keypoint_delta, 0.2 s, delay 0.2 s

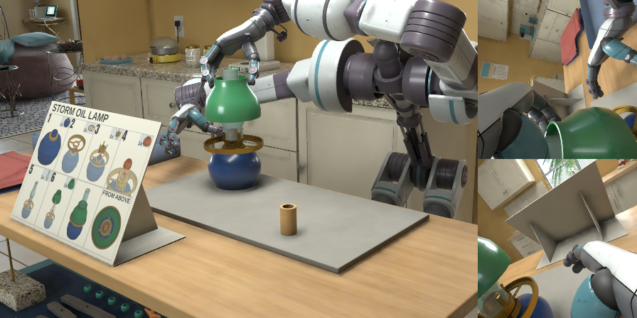R -114 450 1724, 58 45 -68, -76 0 -65, 119, tips 21 -33 140, 30 149 141, 6 149 142. L -30 268 1646, -10 74 -67, 99 1 -14, 79, tips 21 -9 153, 34 -108 155, 10 -108 155. Camera 1418, -1 28 96, 100 4 0

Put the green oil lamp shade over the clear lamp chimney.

R500500500t500500500i501500499m500501500 L500548501485501502514501498t500478498i500509500m499513498
